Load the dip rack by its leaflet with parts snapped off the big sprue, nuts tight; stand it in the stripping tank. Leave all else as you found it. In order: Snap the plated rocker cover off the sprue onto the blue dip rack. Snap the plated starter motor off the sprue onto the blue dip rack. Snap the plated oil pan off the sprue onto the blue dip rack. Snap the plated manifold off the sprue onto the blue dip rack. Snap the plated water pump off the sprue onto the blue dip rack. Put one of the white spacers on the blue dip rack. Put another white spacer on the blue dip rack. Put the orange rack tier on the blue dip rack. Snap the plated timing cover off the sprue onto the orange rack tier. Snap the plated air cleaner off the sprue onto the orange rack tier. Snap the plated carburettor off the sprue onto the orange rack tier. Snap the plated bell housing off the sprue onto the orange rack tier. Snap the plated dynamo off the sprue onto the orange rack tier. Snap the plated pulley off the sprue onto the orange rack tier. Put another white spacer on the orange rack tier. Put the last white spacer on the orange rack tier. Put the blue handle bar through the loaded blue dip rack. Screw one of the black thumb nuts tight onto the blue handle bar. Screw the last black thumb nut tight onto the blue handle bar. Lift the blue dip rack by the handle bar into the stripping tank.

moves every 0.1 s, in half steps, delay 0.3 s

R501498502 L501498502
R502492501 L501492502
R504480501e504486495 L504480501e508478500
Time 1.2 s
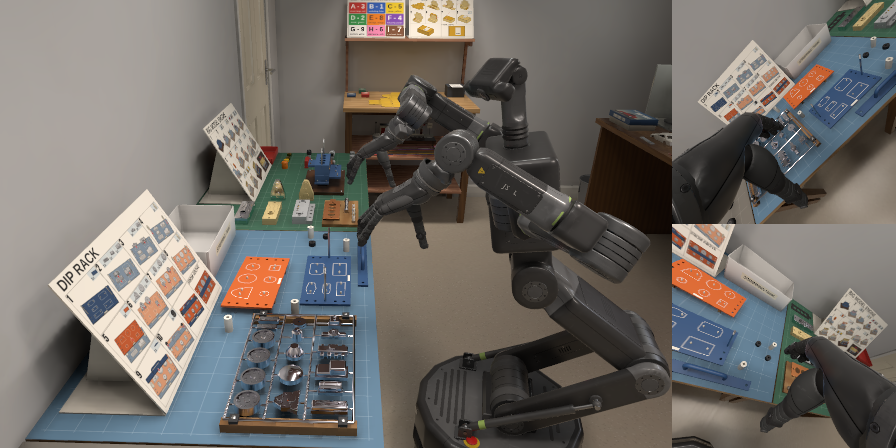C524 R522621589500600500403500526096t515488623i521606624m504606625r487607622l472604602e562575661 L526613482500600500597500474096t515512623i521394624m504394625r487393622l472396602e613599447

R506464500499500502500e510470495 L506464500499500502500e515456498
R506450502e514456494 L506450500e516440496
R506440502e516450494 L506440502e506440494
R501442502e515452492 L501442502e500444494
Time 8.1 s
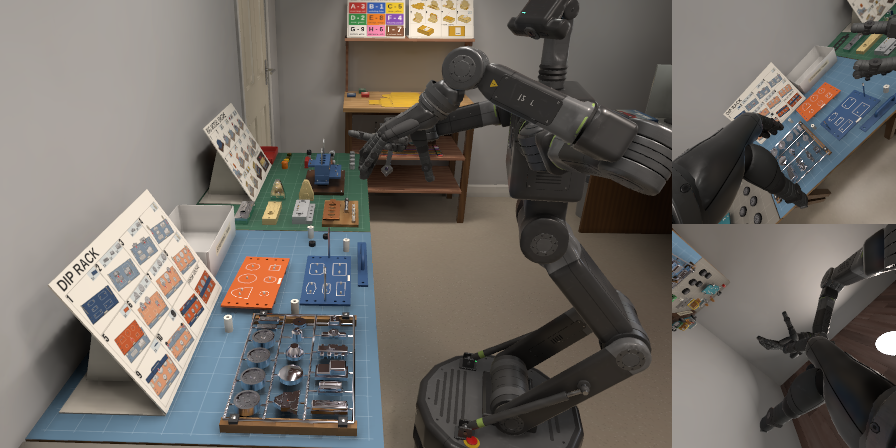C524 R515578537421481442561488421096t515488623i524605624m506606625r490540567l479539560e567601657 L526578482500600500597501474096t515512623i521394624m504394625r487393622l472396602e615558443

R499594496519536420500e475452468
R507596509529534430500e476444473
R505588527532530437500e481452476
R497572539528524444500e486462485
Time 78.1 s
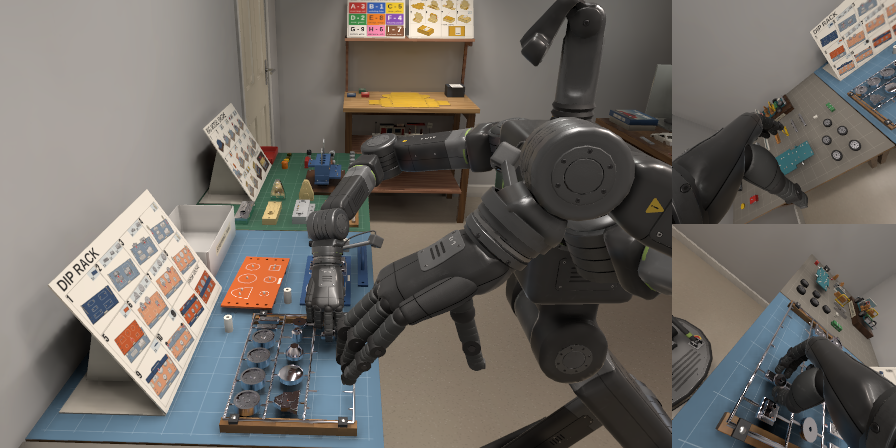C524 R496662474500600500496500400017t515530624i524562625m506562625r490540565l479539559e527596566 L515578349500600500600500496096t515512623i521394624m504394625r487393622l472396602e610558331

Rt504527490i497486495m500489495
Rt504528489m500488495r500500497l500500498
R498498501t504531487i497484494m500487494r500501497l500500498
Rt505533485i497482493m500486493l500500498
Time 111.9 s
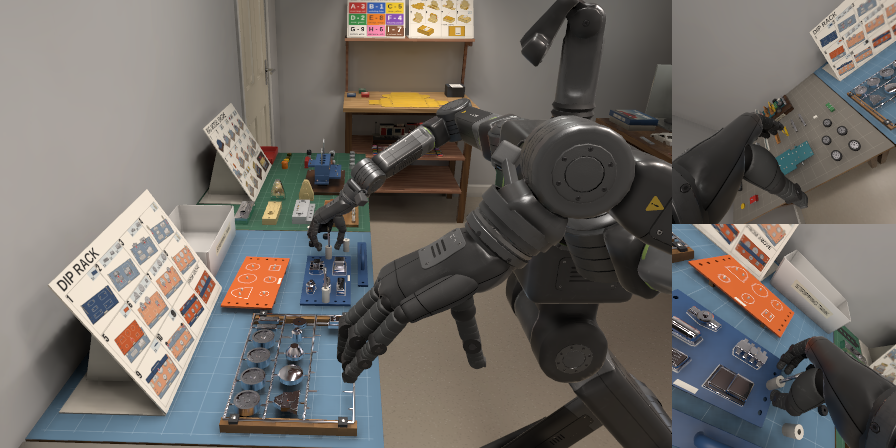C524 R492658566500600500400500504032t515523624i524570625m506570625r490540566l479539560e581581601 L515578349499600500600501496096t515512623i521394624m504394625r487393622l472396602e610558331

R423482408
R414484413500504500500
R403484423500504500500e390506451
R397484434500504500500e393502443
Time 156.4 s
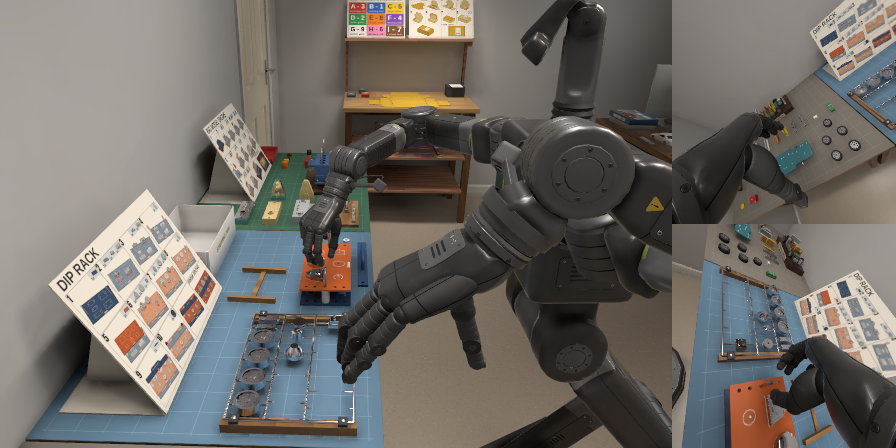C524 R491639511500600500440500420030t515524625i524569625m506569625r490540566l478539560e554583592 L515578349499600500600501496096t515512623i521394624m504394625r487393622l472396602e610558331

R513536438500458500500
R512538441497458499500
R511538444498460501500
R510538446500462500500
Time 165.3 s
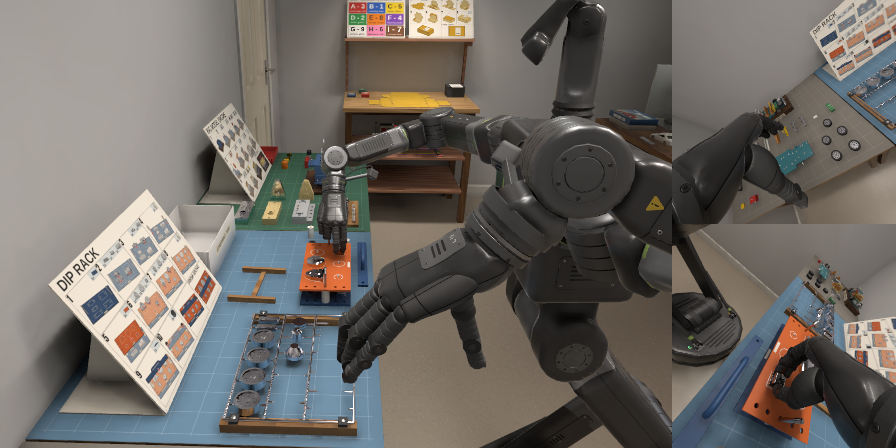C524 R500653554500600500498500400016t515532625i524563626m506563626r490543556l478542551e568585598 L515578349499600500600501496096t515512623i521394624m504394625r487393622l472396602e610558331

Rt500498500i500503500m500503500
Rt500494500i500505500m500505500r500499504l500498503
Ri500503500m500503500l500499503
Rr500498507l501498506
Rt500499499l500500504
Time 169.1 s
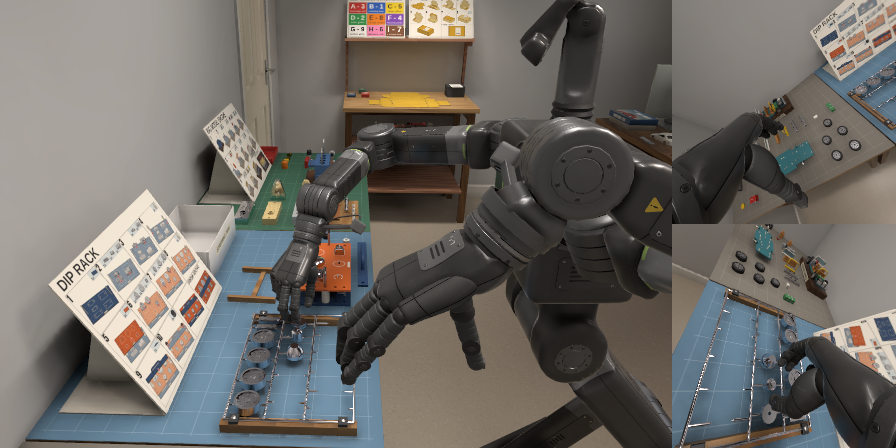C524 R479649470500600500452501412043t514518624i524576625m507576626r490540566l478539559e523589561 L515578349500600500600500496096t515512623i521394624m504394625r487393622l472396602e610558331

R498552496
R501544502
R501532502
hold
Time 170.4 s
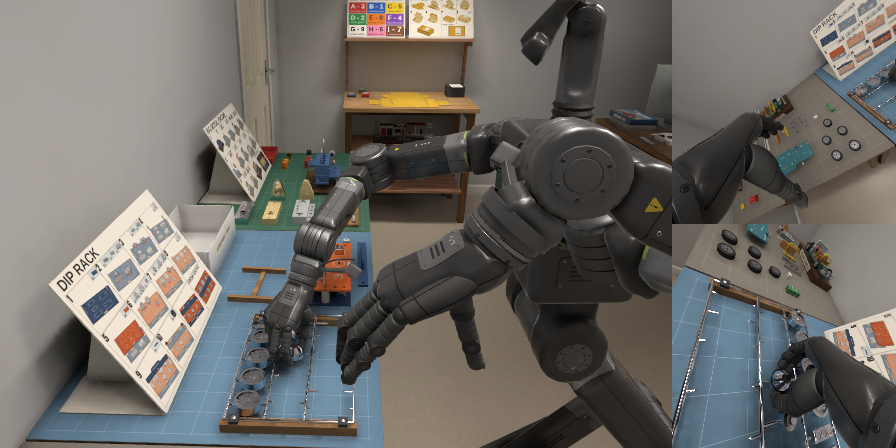C524 R476664459500600500446500416036t515521624i524573625m507572625r490540566l478539559e520598550 L515578349500600500600500496096t515512623i521394624m504394625r487393622l472396602e610558331

Ri500496500m500500499
Ri500496500
hold
Rt501513498i499494498m499492498r500500499l500500499
Rt502524494i498489496m499487496r500500497l501500497
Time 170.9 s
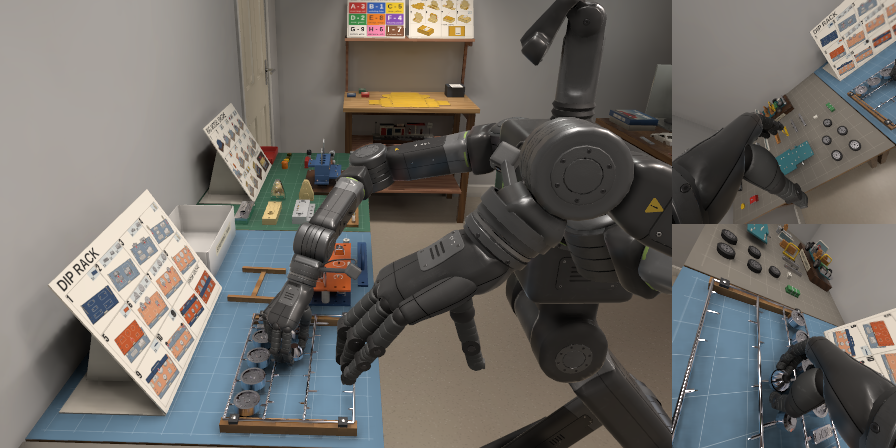C524 R476664459500600500446500416033t515520624i524568625m507567625r490540566l478539559e520598550 L514578349500600500600500496096t515512623i521394624m504394625r487393622l472396602e610558331

Rt501520495i498490497m499489497
Rt502522494i498488497m500489496r500500497
Rt503523494m500488496r500500497l501501497
hold
Rr500500497
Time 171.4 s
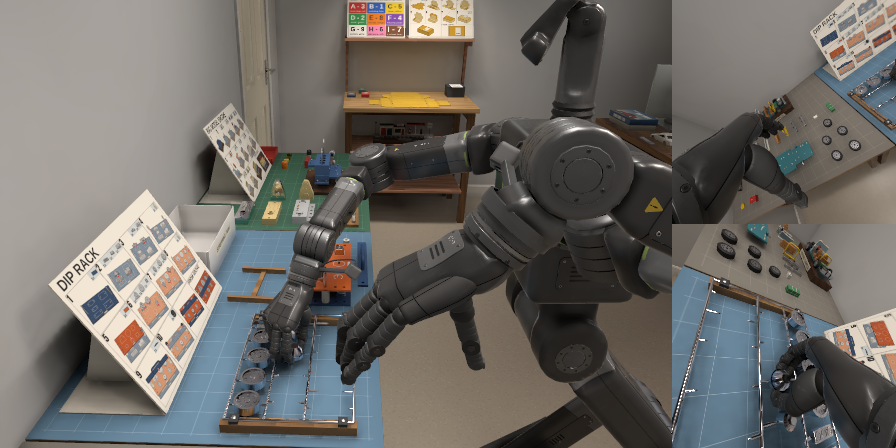C524 R476664459500600500447500416028t515523624i524566625m506566625r490540563l479539557e520598550 L514578349500600500600500496096t515512623i521394624m504394625r487393622l472396602e610558331

Rr500500497l500500498
R501496502
R501490502r500501497l500500498
R501482502
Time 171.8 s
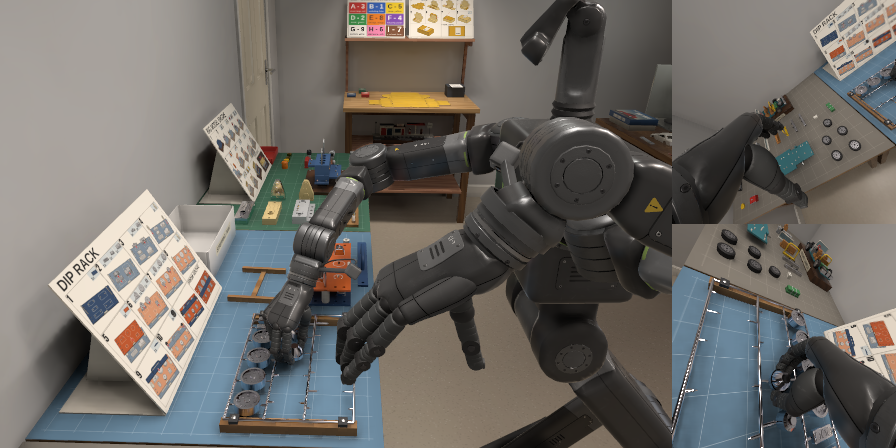C524 R476664459500600500447500415028t515523624i524566625m507565625r490540560l479540554e520598550 L514578349500600500600500496096t515512623i521394624m504394625r487393622l472396602e610558331

R501474502t503526492i498486495m499486494l500501499
R501470502t504529490i497483494m499484492r499501499l500501499
R500472500t504531488i497481493m499481491
Rt503529490i498484495m499485494r499501499l500501499
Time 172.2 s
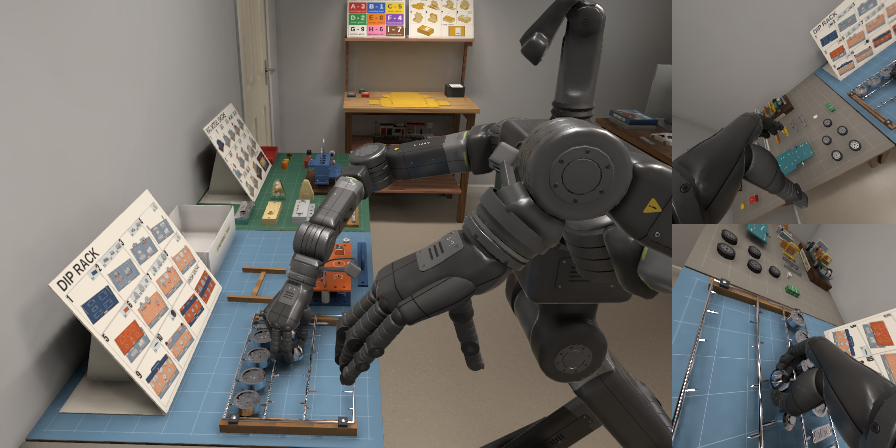C524 R476663460501600501447501416028t515524624i524567626m507566626r491541557l479540552e520598550 L514578349500600500600500496096t515512623i521394624m504394625r487393622l472396602e610558331

R500498500t501523493i499488496m499490496r500502499
hold
hold
hold
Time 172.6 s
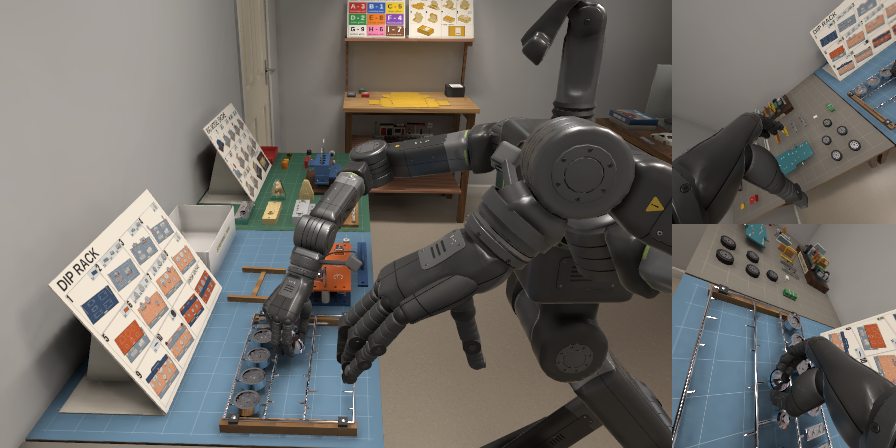C524 R476660460500600500446500416027t516523624i524566625m507564624r490541556l478541551e519596551 L515578349500600500600500496096t515512623i521394624m504394625r487393622l472396602e610558331

hold
hold
R501498502
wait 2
R502476508t501518496i498491498m500491497e497480508
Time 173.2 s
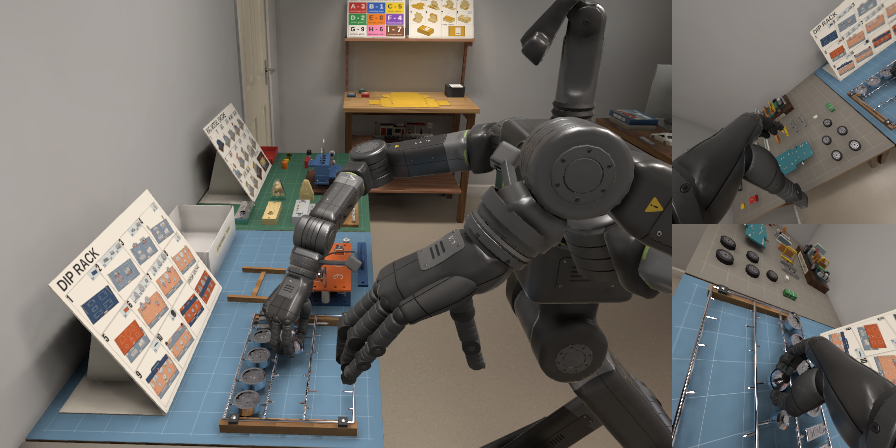C524 R476660459500600500446500416027t515523624i525566625m506565625r490543556l478542551e519596551 L515578349500600500600500496096t515512623i521394624m504394625r487393622l472396602e610558331

R503456516500502500500t501514497i498493499m500493498
R505448542500506500500t501511498i498494499m500494498
R508458572500510500500t500510498m500495498
R510468599500516500500t500509498i499494498m500496498
R513474614500518500500i499495498
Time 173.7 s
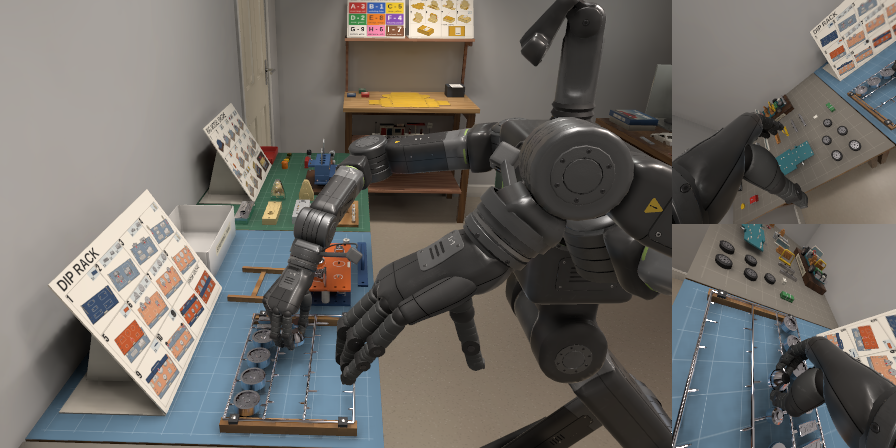C524 R476655461500600500446500416028t515523624i524567626m506565625r490543556l478542551e519593552 L514578349500600500600500496096t515512623i521394624m504394625r487393622l472396602e610558331

R512478623499518498500e563478590
R513478625499518498500t500511498e568474585
R513478625500518500500e574474580
R514480622500518500500t500509498i500495499e577480572
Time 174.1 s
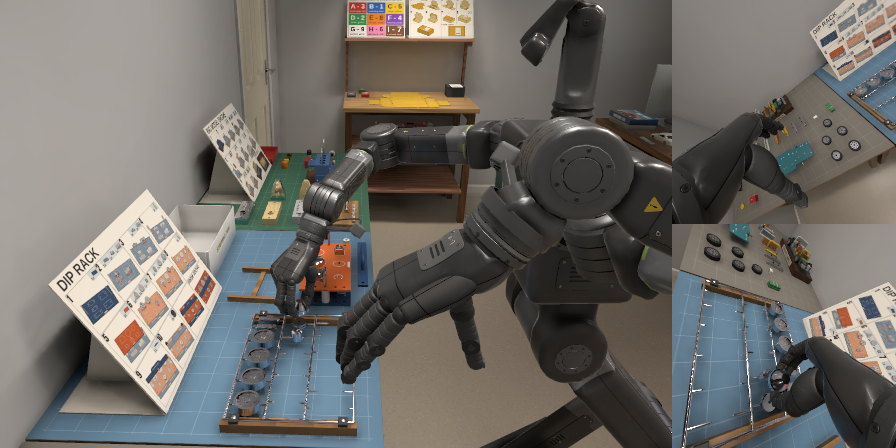C524 R478649480500600500437500422029t515522624i524566625m506565625r490543556l478542551e526589567 L515578349500600500600500496096t515512623i521394624m504394625r487393622l472396602e609558331

R511482624500520500500t500510498e580482566
R512490625501520497500t500506499i500497500m500497500e581484558
R512496627502520499500l500500501e582484551
R512502627500518500500m500497499r500500501
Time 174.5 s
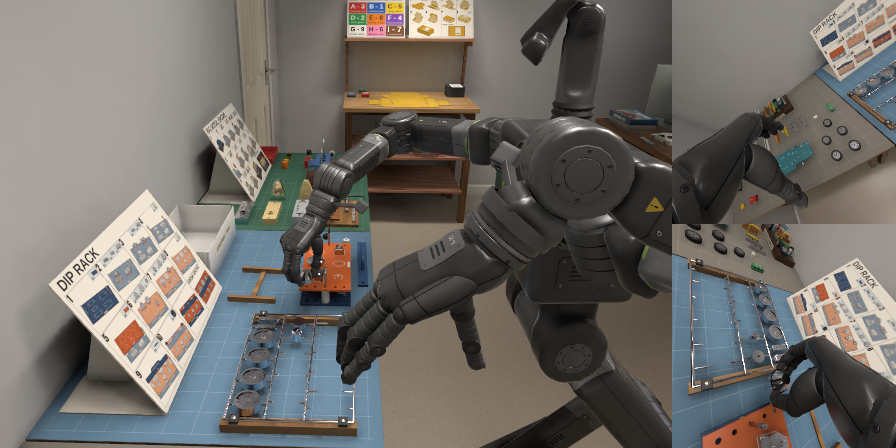C524 R480645504499600500428499430029t515522624i524567625m507565625r490543556l478542551e540585583 L515578349500600500600500496096t515512623i521394624m504394625r487393622l472396602e610558331

R512508625500518500500
R512512623499518498500
R512514621502520499500
R511516615502518499500
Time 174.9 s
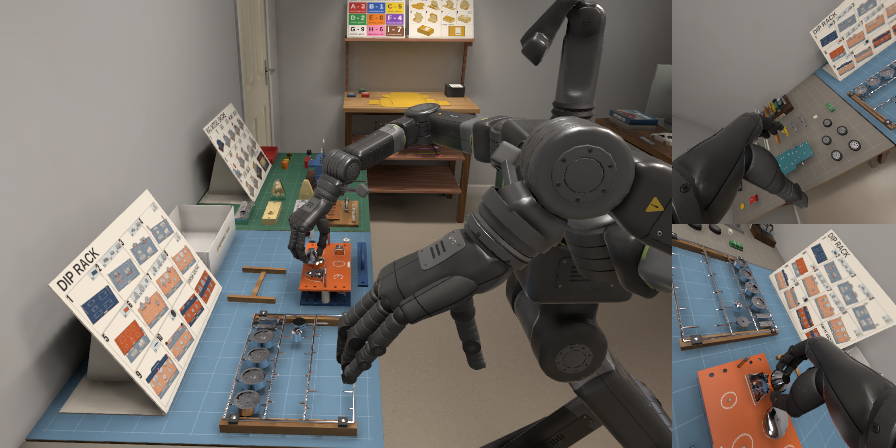C524 R483644528499600500420500440030t515522624i524567626m507565625r490543556l478542551e557582594 L515578349500600500600501496096t515512623i521394624m504394625r487393622l472396602e610558331

R506524586500514500500
R504530554500508500500
R501530524
R500522509
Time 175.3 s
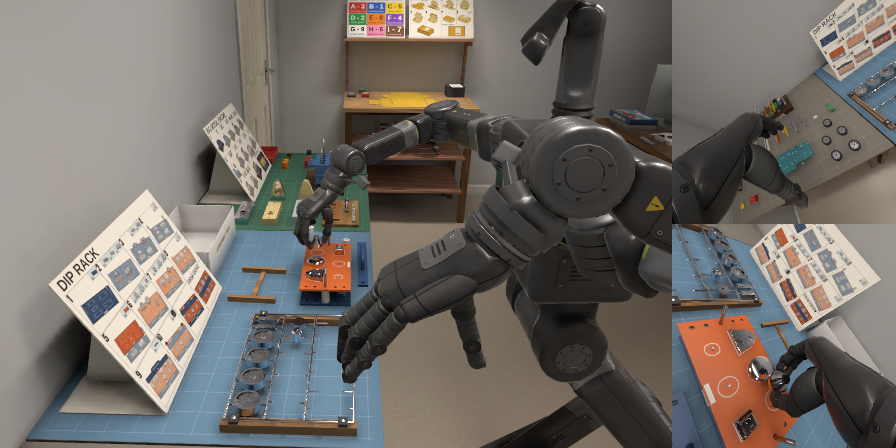C524 R485647551500600500413500450030t515522624i524567626m507565625r490543557l478542552e570581599 L515578349499600500600501496096t515512623i521394624m504394625r487393622l472396602e610558331

R498512501
R499506498
hold
hold
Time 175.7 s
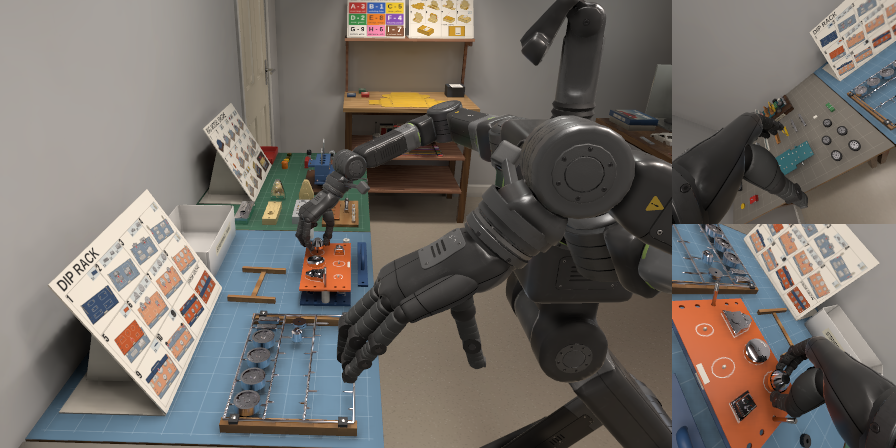C524 R485652555500600500412500452030t515522624i524567626m507565625r490543557l478542552e573582600 L515578349499600500600501496096t515512623i521394624m504394625r487393622l472396602e610558331

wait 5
R497500499
hold
hold
hold
R496502500
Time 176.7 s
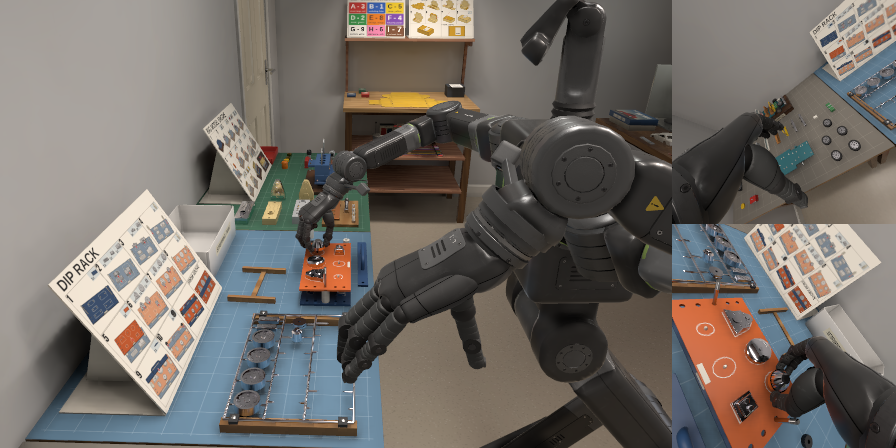C524 R485653555500600500412500452030t515522624i524567626m507565625r490543557l478542552e573582599 L515578349499600500600501496096t515512623i521394624m504394625r487393622l472396602e610558331

R494506501
R494508501
R496508502
R497506499
hold
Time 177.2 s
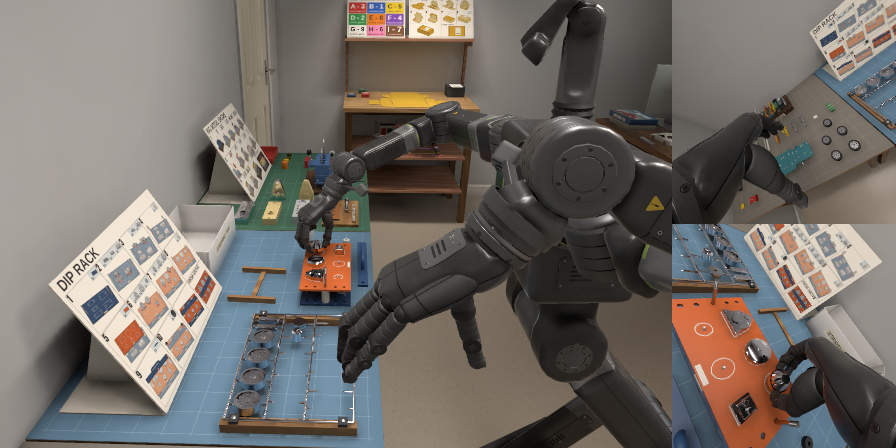C524 R484653555500600500412500452030t515522624i524567626m507565625r490543557l478542552e572582599 L515578349499600500600501496096t515512623i521394624m504394625r487393622l472396602e610558331

R501500497
R502500499
R501500502
R500500504
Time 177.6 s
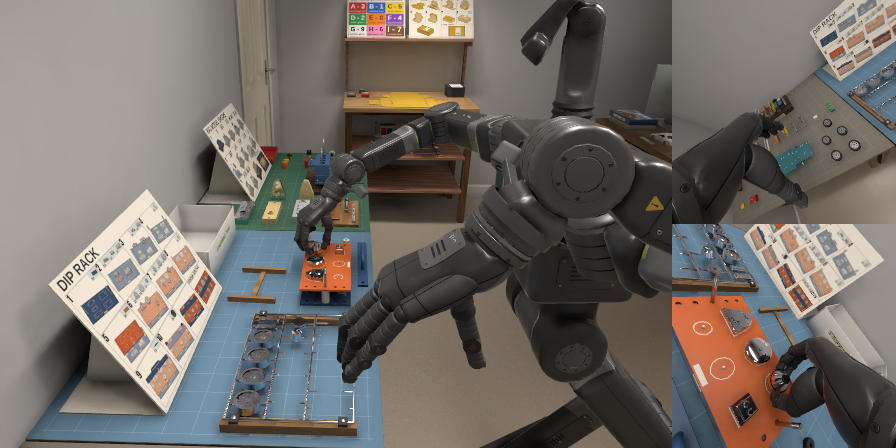C524 R484654555500600500412500453030t515522624i524567626m507565625r490543557l478542552e571583599 L515578349499600500600501496096t515512623i521394624m504394625r487393622l472396602e610558331

hold
R497500504
hold
R497500499
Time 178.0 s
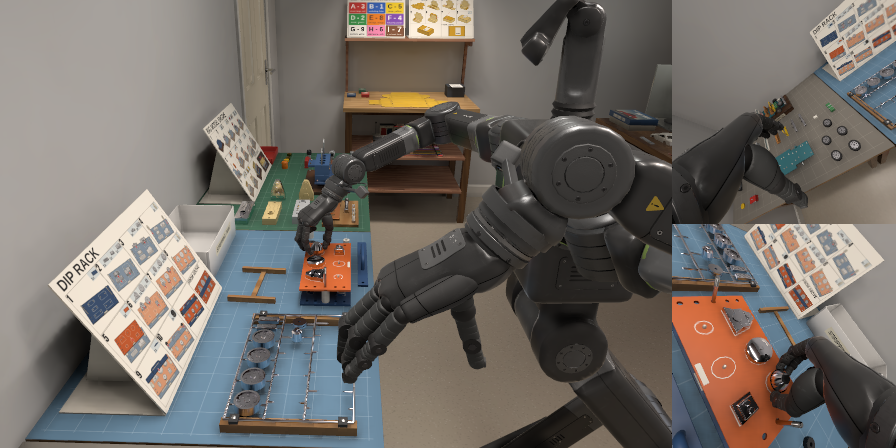C524 R484654555500600500412500452030t515522624i524567626m507565625r490543557l478542552e572582599 L515578349499600500600501496096t515512623i521394624m504394625r487393622l472396602e610558331

hold
R499500498
hold
hold
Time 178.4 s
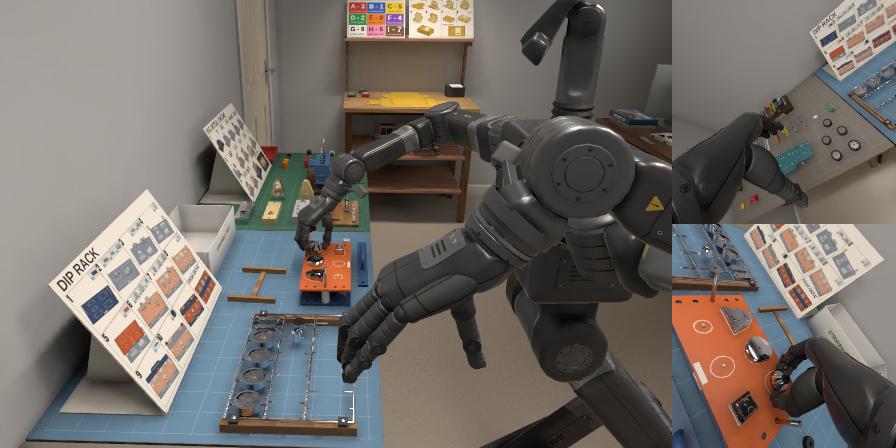C524 R484655555500600500412500453030t515522624i524567626m507565625r490543557l478542552e572582599 L515578349499600500600501496096t515512623i521394624m504394625r487393622l472396602e610558331

Rt501503500i500498500m500498500
Rt500499500i500499500m500499500
Ri500501500m500501500
Rt500499500i500502500m500502500
Rt500499500i500503500m500503500
Rt500497500i500504500m500503500
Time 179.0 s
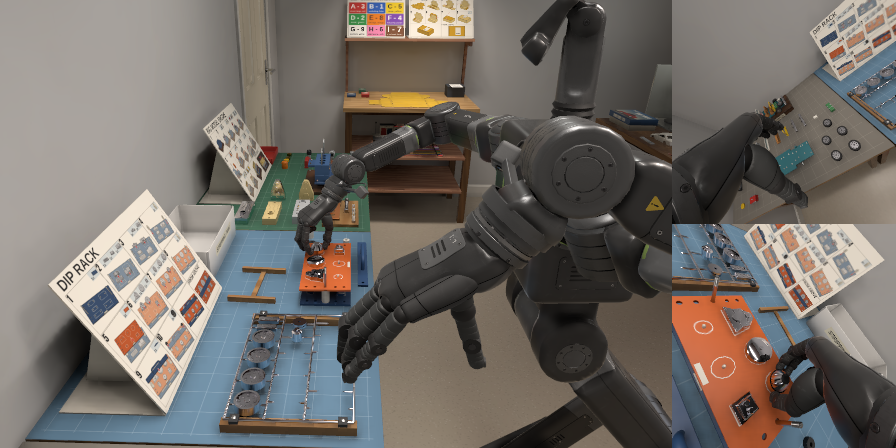C524 R484655555500600500412500452031t515520624i524567626m507566625r490543557l478542552e572583599 L515578349499600500600501496096t515512623i521394624m504394625r487393622l472396602e610558331

Rt500496500i500507500m500508500r500499502l501498502
Rt500497500r500500504l500499503
Rt501500500r500500504l501498505
Rt500502500r500499503
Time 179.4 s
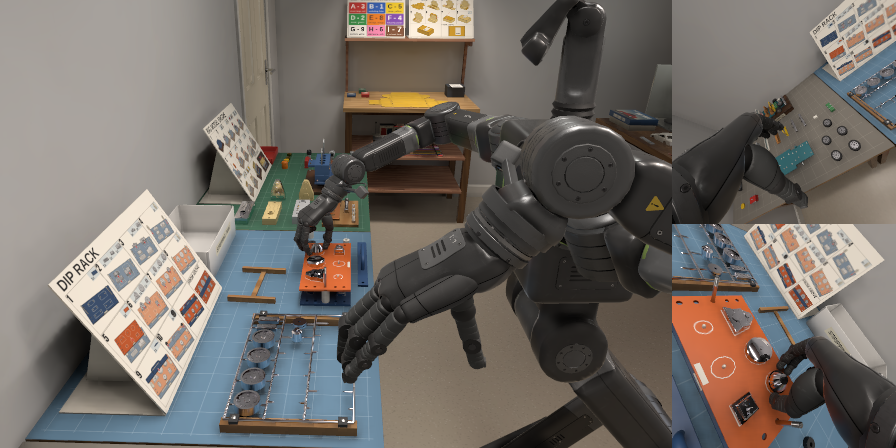C524 R484655555500600500412500452037t515518624i524570626m507569625r490543557l478542552e572583599 L515578349499600500600501496096t515512623i521394624m504394625r487393622l472396602e610558331

Ri499500500r500499502l500500503
Rr500500502l500500502
Rr500500502
Rr500500502l500500502
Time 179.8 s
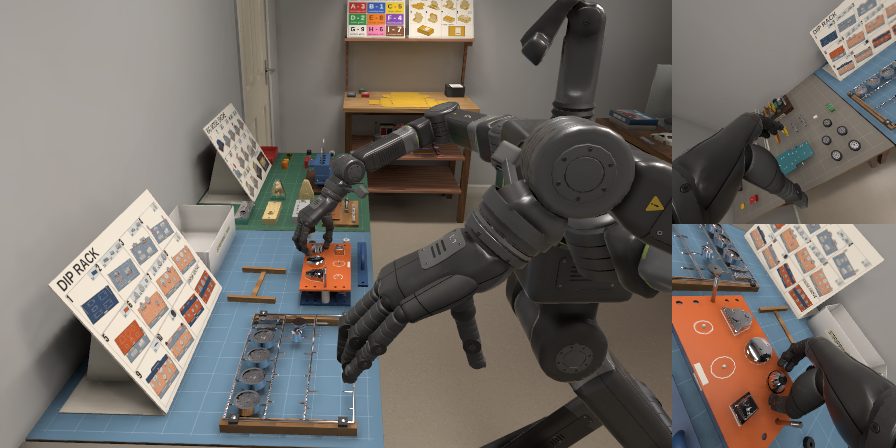C524 R484655555500600500412500452043t515517624i524575626m507575625r490542561l479539556e572583599 L515578349499600500600501496096t515512623i521394624m504394625r487393622l472396602e610558331

Rr500500502
Rr500500502l501500501
R498492501r500499501
R498484501r500499501
R498472501
R498464496
R500458482500496500500
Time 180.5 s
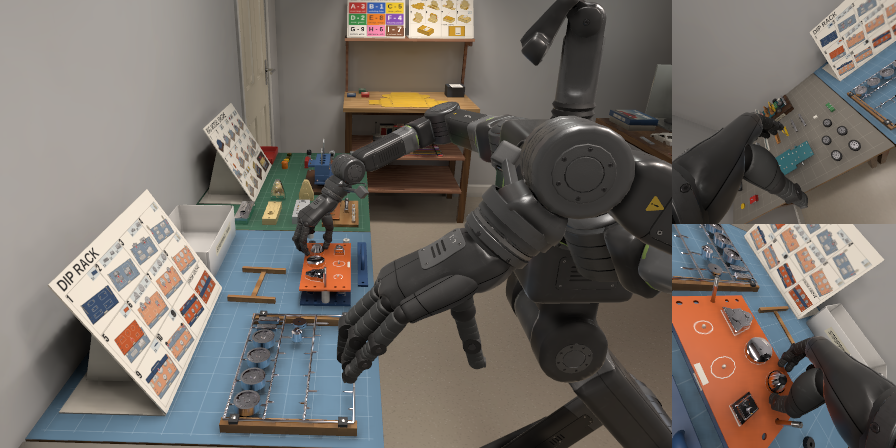C524 R484654555500600500412500452042t515518624i523575626m507575625r490541565l479540559e572582599 L515578349499600500600501496096t515512623i521394624m504394625r487393622l472396602e610558331

R503458461500492500500
R506466429499486498500e475490494
R505474400499480498500
R506482384500476500500
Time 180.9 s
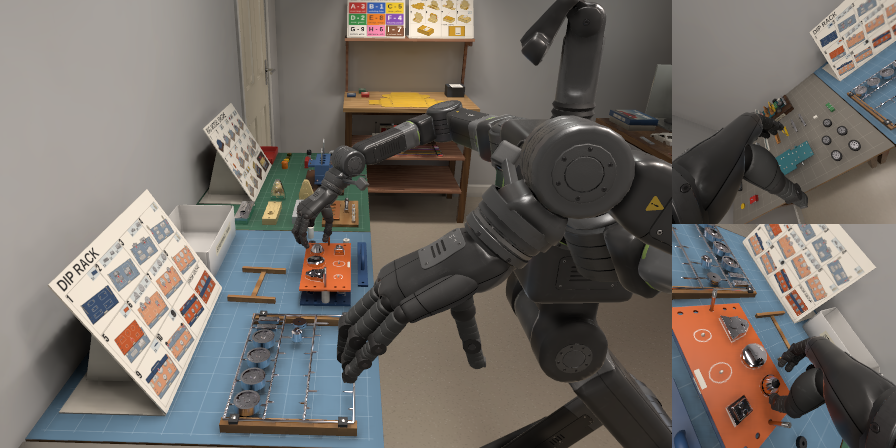C524 R484648554500600500412500452042t515518624i523575626m507575625r490541566l479540559e573581599 L515578349499600500600501496096t515512623i521394624m504394625r487393622l472396602e610558331

R506484379500474500500
R509484380500476500500
R508484383500476500500
R508484387500478500500e430500465
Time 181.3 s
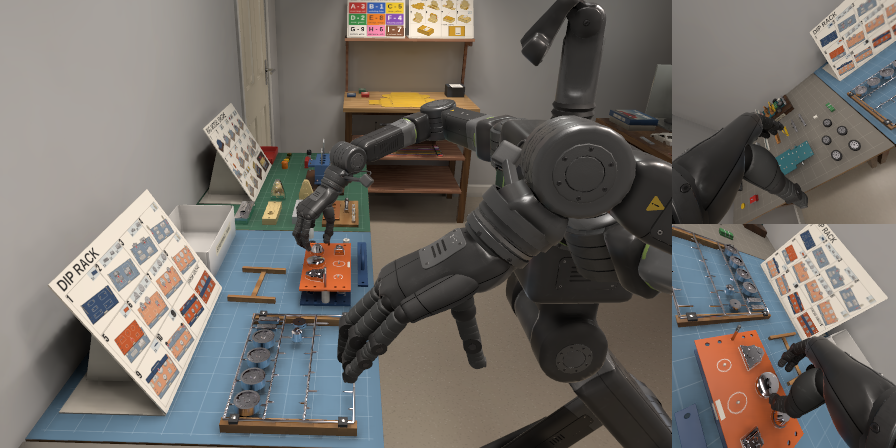C524 R486642537500600500419500442042t515518624i523575626m507575625r490541566l479540559e566580598 L515578349499600500600501496096t515512623i521394624m504394625r487393622l472396602e610558331

R508488392499478498500e427498460
R507494395499478498500
R508504392498478501500
R508506387498476501500
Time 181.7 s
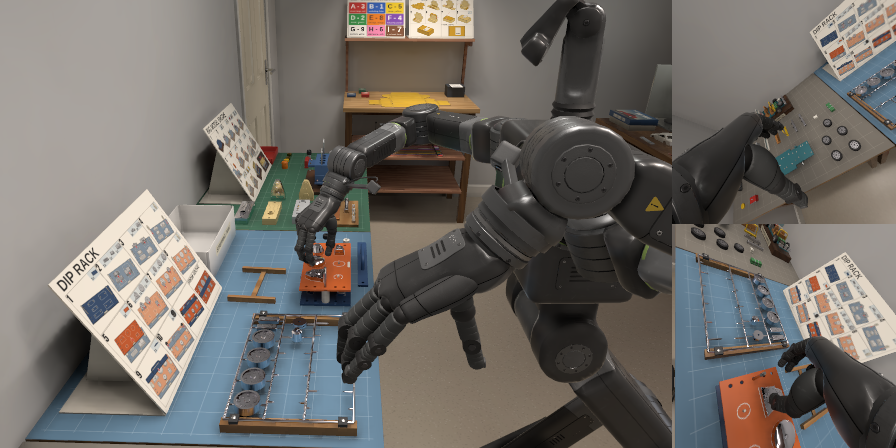C524 R488640514500600501429500429042t515518624i523575626m507575625r490541566l479540559e553582592 L515578349500600500600500496096t515512623i521394624m504394625r487393622l472396602e610558331

R508510383498476501500
R507510381500474500500e424512421
R508510378500474500500e425506414
R509510380500476500500
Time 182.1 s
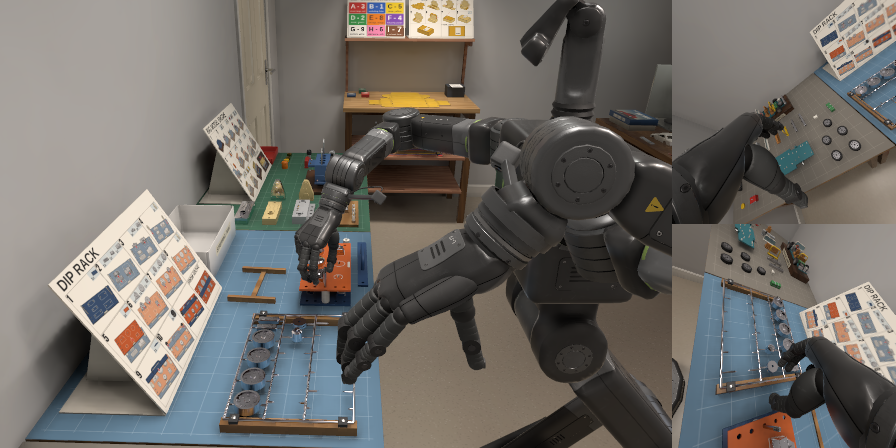C524 R490640493500600500440500420042t515518624i523575626m507575625r490541566l479540559e539583582 L515578349500600500600501496096t515512623i521394624m504394625r487393622l472396602e610558331

R509510380498476501500
R510508382498476501500
R510508382498476501500
R510510382498476501500e460510393
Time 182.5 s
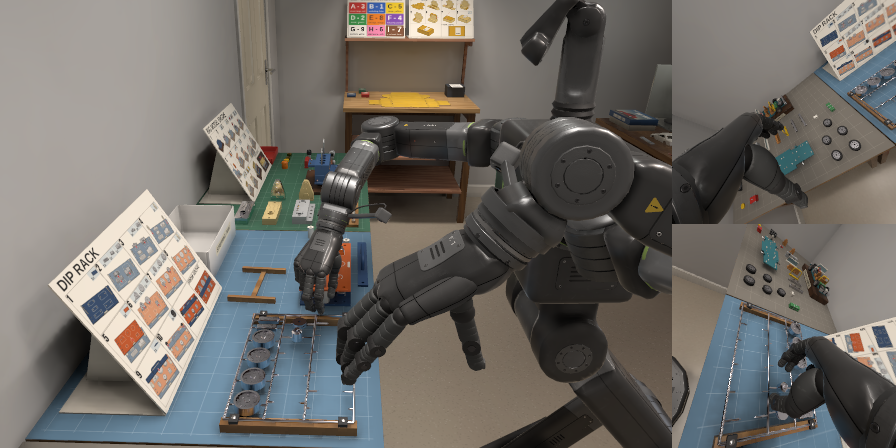C524 R492642469500600501455501411042t515518624i523575626m507575625r490541566l479540559e525585565 L515578349500600500600500496096t515512623i521394624m504394625r487393622l472396602e610558331

R510510382498476501500e466508388
R509510380498474501500e474508386
R510510382500474500500
R509508385500476500500
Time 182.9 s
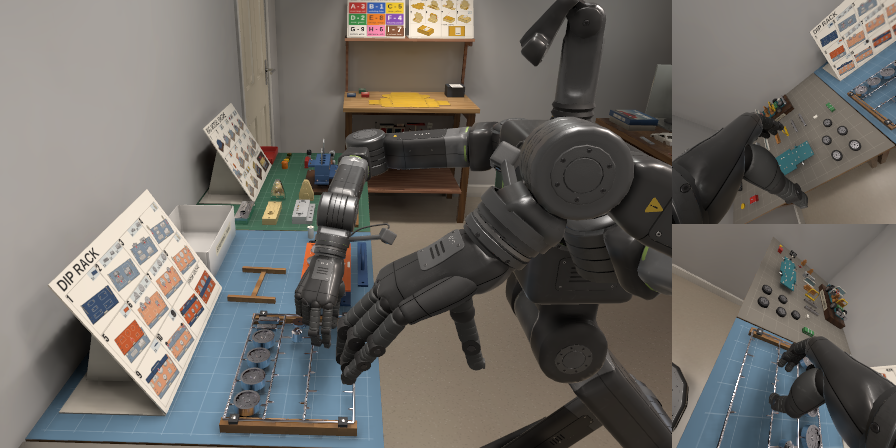C524 R494644446500600501470501405042t515518624i523575626m507575625r490541566l479540559e516588545 L515578349500600500600500496096t515512623i521394624m504394625r487393622l472396602e609558331

R510508391498478501500
R508506414498482501500
R505504442498488501500
R501500471
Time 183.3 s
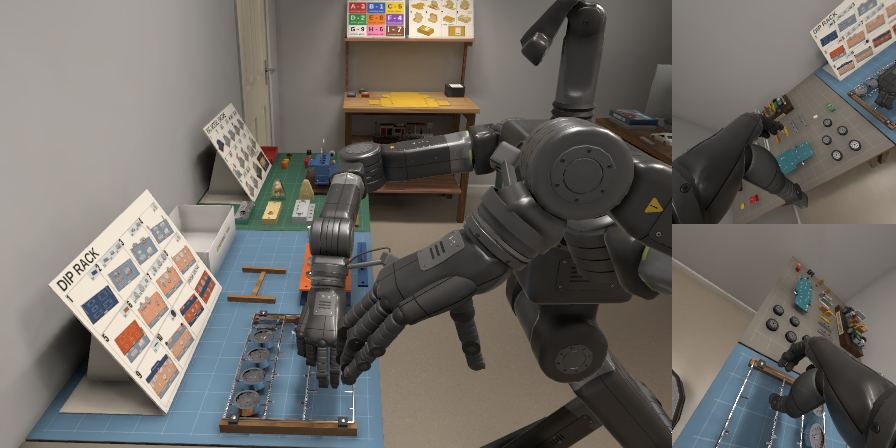C524 R496646423501600501487501401042t515518624i523575626m507575625r490541566l479540559e512590523 L515578349500600500600500496096t515512623i521394624m504394625r487393622l472396602e609558331

hold
hold
hold
hold
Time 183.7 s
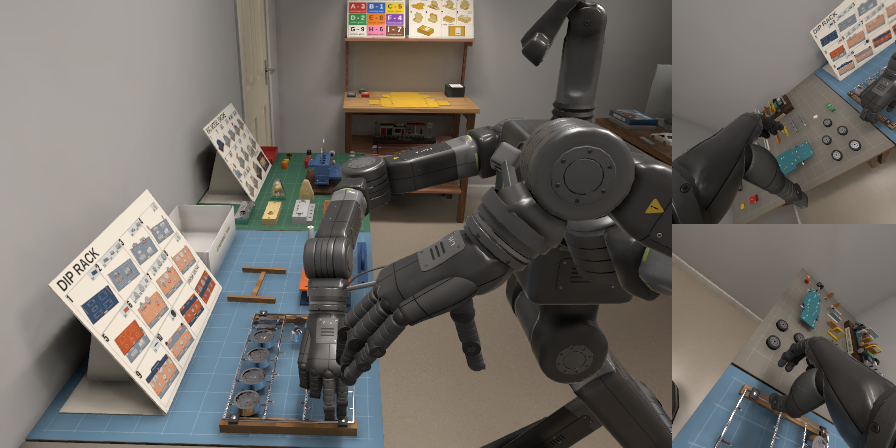C524 R497647409501600501496501400042t515518624i523575626m507575625r490541566l479540559e513593509 L515578349500600500600500496096t515512623i521394624m504394625r487393622l472396602e609558331

hold
hold
R502498504
hold
hold
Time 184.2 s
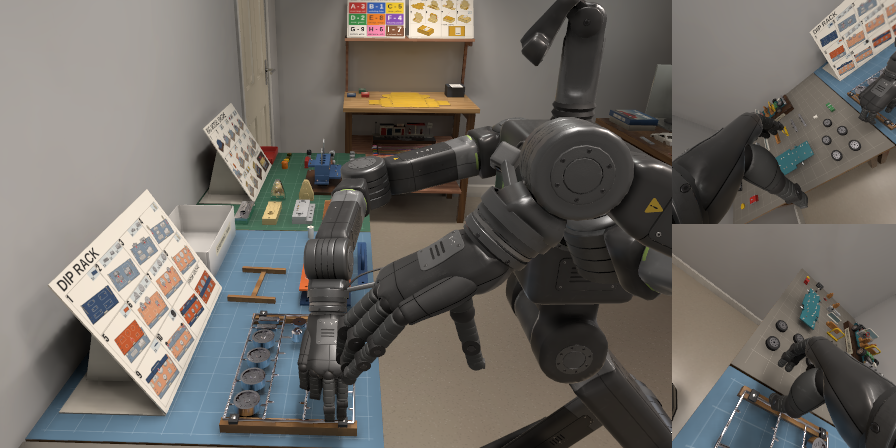C524 R497647409500600500496500400042t515518624i523575626m507575625r490541566l479540559e513593509 L515578349500600500600500496096t515512623i521394624m504394625r487393622l472396602e609558331

hold
hold
B502494500
B506483500
B510471500
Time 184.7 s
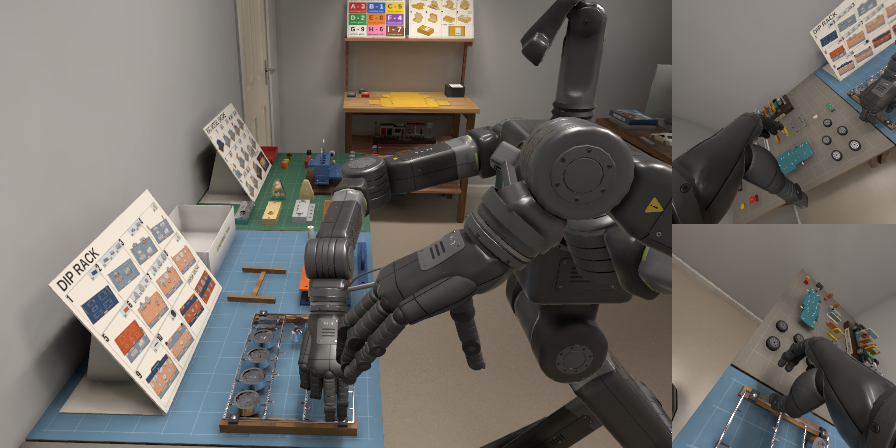C524 R497647409500600500496500400042t515518624i523575626m507575625r490541566l479540559e513593509 L515578349500600500600500496096t515512623i521394624m504394625r487393622l472396602e609558331

B514459500
R496498511 B518450499
B520444499
B521440500
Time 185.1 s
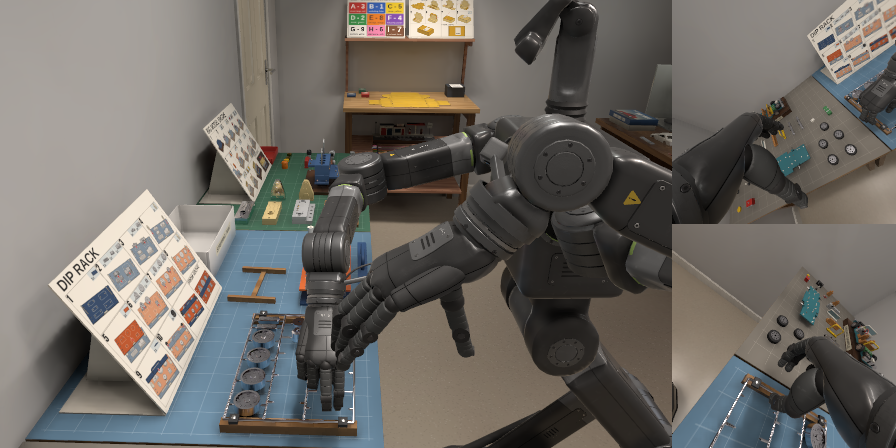C524 R495647417500600501496501400042t515518624i523575626m507575625r490541566l479540559e511593516 L513578357499600501600501496096t515512623i521394624m504394625r487393622l472396602e607558338

B521439500
B521440500
B519444499
B518449500
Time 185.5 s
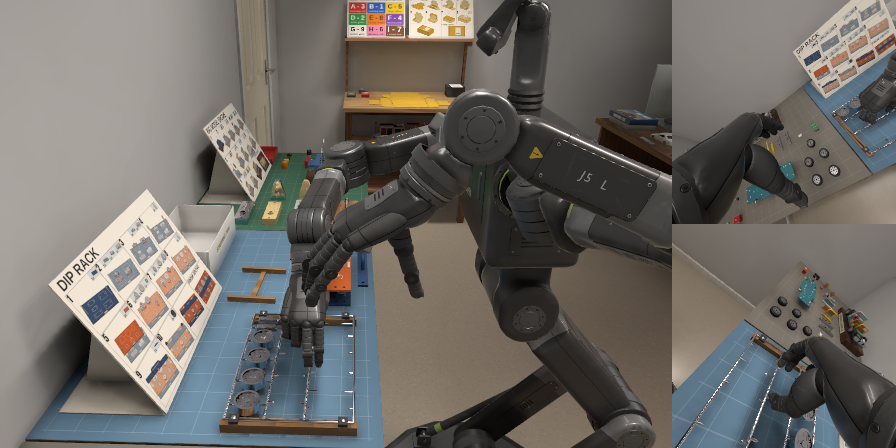C524 R487647443500600500496500400042t515518624i523575626m507575625r490541566l479540559e504593540 L504578383500600500600500496096t515512623i521394624m504394625r487393622l472396602e600558361

B515459500
B511469500
B506481499
hold
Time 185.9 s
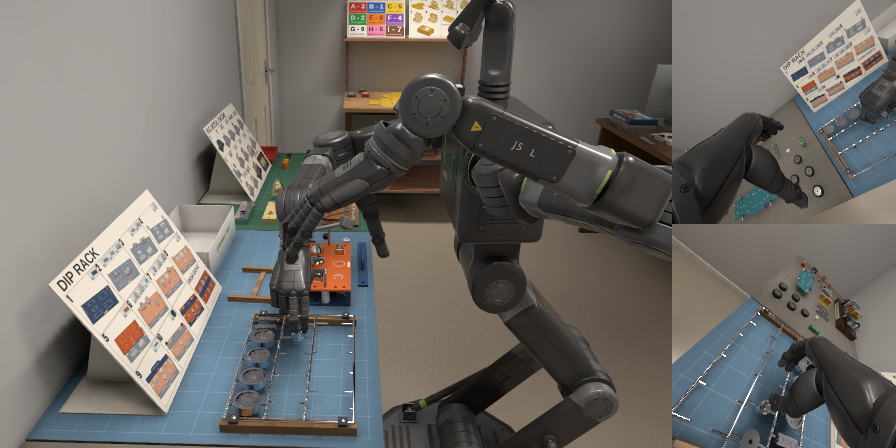C524 R480647467500600500495500400042t515518624i523575626m507575625r490541566l479540559e497593564 L497578407500600500600500496096t515512623i521394624m504394625r487393622l472396602e593558386

hold
hold
hold
hold
